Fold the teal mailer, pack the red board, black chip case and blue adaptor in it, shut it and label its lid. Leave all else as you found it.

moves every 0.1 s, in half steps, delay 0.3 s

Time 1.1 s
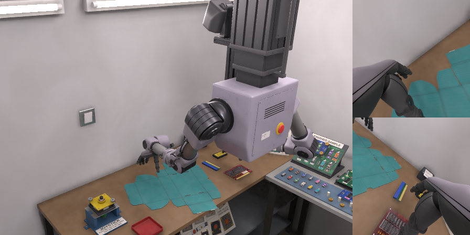C524 R586749687500600500433500574096t515488623i526605624m505606625r484606622l460602603e657692608 L472756663500600500567500426096t515512623i526395624m505394625r484394622l460398603e512689569

hold
Lt507496501i500497499m500499500
Lt537474501i501491496m500491499r500496499
Lt558443487i503475486m500478495r499486495l499495497
Lt550418467i504468477m500461483r497472485l498490493
Lt510412453i504470475m500465479r497469480l496483486
Lt486438464i502485485l496484484
Lm500491491r499489489l498490490
Li500497496l499496495
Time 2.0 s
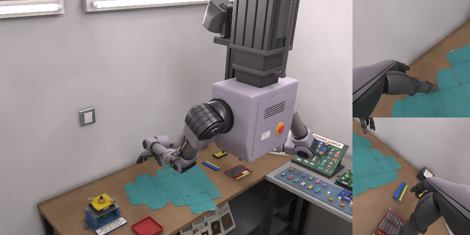C524 R586749687500600500433500574096t515488623i526605624m505606625r484606622l460602603e657692608 L472756663500600500567500426074t574460612i528373613m505370620r482379616l459393600e512689569

Lt492495498
Rt507504501i500503499m500501500 Lr500499499l500499498
Rt537527501i501509496m500509499r500504499 Ll500500499
Rt558557487i503525486m500522495r499514495l499505497 Ll500500499
Rt550582467i504532477m500539482r497528485l498510493 Lt501500500
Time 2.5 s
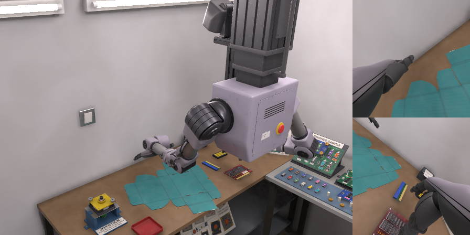C524 R586749687500600500433500574096t515488623i526605624m505606625r484606622l460602603e657692608 L472756663500600500567500426031t560398576i530360601m505347602r480356598l456380588e512689569

Rt510588453i504530475m500535479r497531480l496517486 Ll499496495
Rt486561464i502515485m500522484l496516484 Lt499500500l499496495
Rt479531482m500509491r499511489l498510490 Lt498499500
Rt488510495i500503496l499504495
Rt492505498
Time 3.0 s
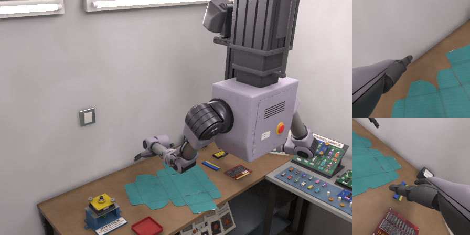C524 R586749687500600500433500574054t580571594i529636605m505644610r481633608l458612596e657692608 L472756663500600500567500426029t557397575i530359601m505347602r480355598l457382590e512689569

Rr500501499l500501498 L498500499t501500500
Rl500500499 L492502498501496503500
Rl500500499 L481506492503492506500t499500500
L468510488508488511500t497499500
Rl499504495 L457514482509486516500
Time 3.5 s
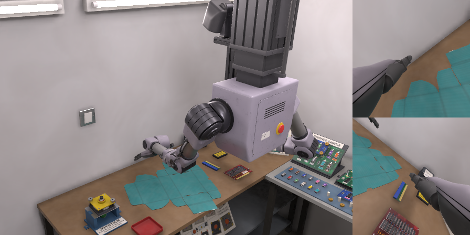C524 R586749687500600500433500574029t558603575i530640601m505653602r480644598l456620588e657692608 L472756663500600500567500426028t556396575i530359601m505347602r480355598l456381589e512689569

Rl499504495 L449514477512482520500t499499500
L442512474517482523500t501500500
L436510471522484527500
L437508469523488528500t499500500
L442504469528492528500t500500499
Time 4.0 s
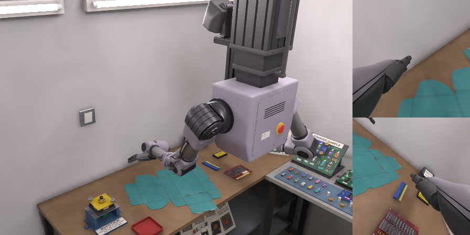C524 R586749687500600500433500574028t556604575i530640601m505653602r480644598l456619589e657692608 L462759660488599506575513435028t554396575i530359600m505347602r480355598l456381589e512691566

L451496474531500528500t501500500
L466486487527514526500
L485478503522524527500
L501476514518532525500
L518482517512540520500
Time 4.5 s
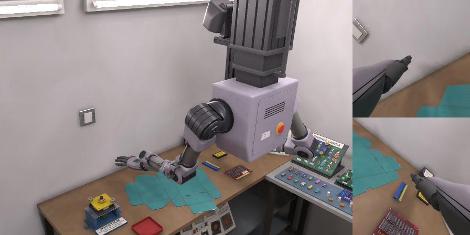C524 R586749687500600500433500574028t556604575i530640601m505653602r480644598l456619589e657691608 L444760653463588528572547449028t555396574i530359600m505347602r480355598l456380589e512696558

L529492509506544514500e506508485
L536504501498546508500e507508486
L542518493490546502500
L543528482483542498500
L542540468474538493500
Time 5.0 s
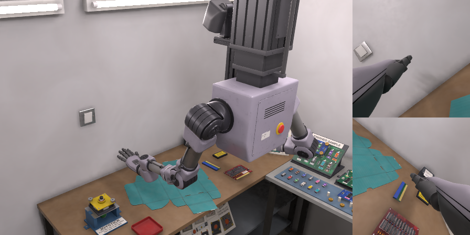C524 R586749687500600500433500574028t556604575i530640601m505653602r480644598l456619589e657692608 L445754656459575552545566440029t556396574i530359600m505347602r480355598l456380589e513698553

L539546460469534490500
L530546452465528488500
L521546443463520489500
L517542439462514491500
L512536439462510491500
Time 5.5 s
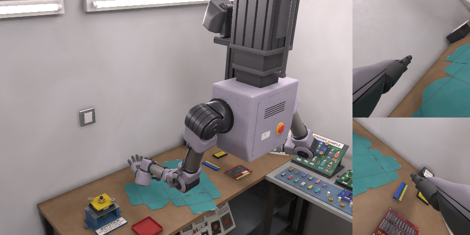C524 R587749687500600500433500574028t556604575i530640601m505653602r480644598l456619589e657691608 L458763650484585550516552416029t556396574i530359600m505347602r480355598l456380589e515700550

L505530444465506493500
L501522451471502496500
L500518457475500496500
L500512466481498497500
L499508477488498498500
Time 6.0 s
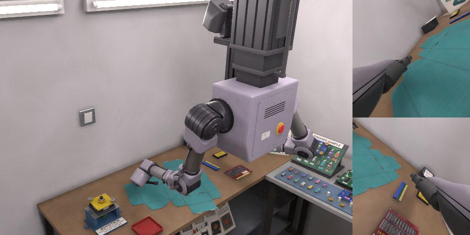C524 R586749687500600500433500574028t556604575i530640601m505653602r480644598l456619589e657691608 L463775633497598519507519402029t556396574i530359600m505347602r480355598l456380589e516701548

L501504489492500498500
hold
hold
L500500500
hold
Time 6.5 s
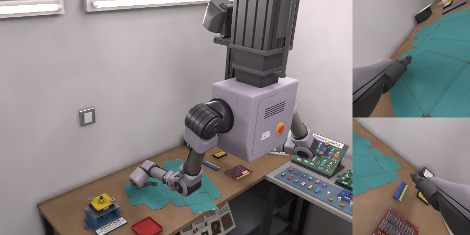C524 R586749687500600500433500574028t556604575i530640601m505653602r480644598l456619589e657691608 L463778624500600504508504400029t556396574i530359600m505347602r480355598l456380589e517701547

R486512497
R453540491502498501500 L500500500501500503500
R425558487
R414566484502498501500
R419564486502498501500
R417566485502498501500
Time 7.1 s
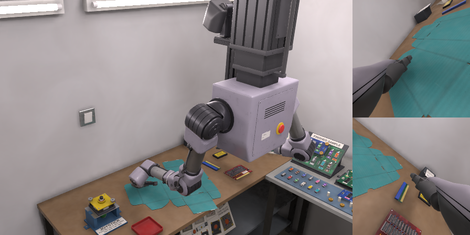C524 R582753686500600500433499574028t556604575i530640601m505653602r480644598l456619589e650696605 L463778624500600504507504400029t556396574i530359600m505347602r480355598l456380589e517701547

R418564484504496502500
R418564484
R436550489501498503500
R467524494
R494506499
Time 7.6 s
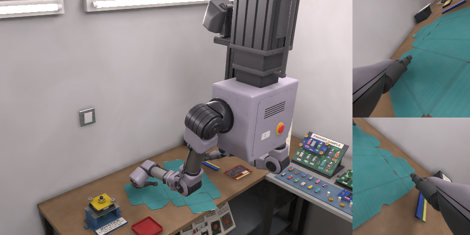C524 R561769682499600501431498573028t556604575i530640601m505653602r480644598l456619589e619707597 L463778624499600504507504400029t556396574i530359600m505347602r480355598l456380589e517701547

hold
hold
hold
hold
R504500502
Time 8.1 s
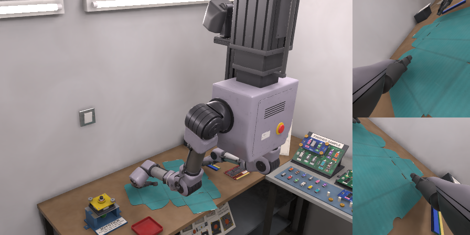C524 R550778680497600502430497571028t556604575i530640601m505653602r480644598l456619589e610707597 L463778624499600504507504400029t556396574i530359600m505347602r480355598l456380589e517701547

hold
hold
hold
hold
B505505493
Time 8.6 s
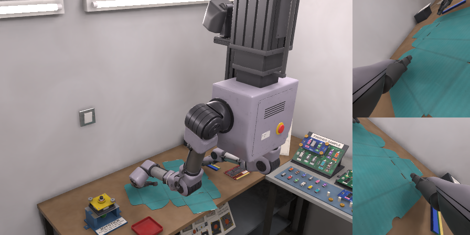C524 R551778681497600502430497571028t556604575i530640601m505653602r480644598l456619589e610707598 L463778624499600504507504400029t556396574i530359600m505347602r480355598l456380589e517701547

B512511482
B515514477
B510510485
hold
hold
hold
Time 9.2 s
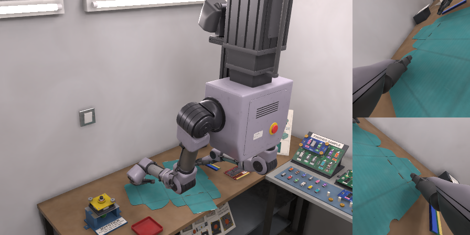C524 R550777682497600502434496575028t556604575i530640601m505653602r480644598l456619589e607707596 L460778630499600504503504400029t556396574i530359600m505347602r480355598l456380589e512701550

hold
hold
hold
R494502499 L498500499
R489504499 L496502498
R490502497 L496502498499500497500
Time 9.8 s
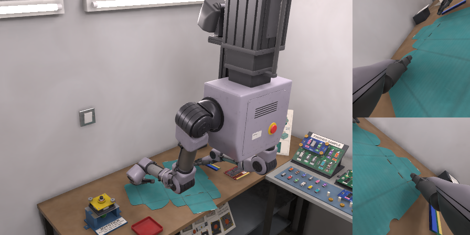C524 R551778682497600502434497575028t556604575i530640601m505653602r480644598l456619589e606707596 L460778630499600504502504400029t556396574i530359600m505347602r480355598l456380589e510701550

hold
R500500500 L500500500500500500500
hold
R500502500 L500502500
R500514500 L500514500
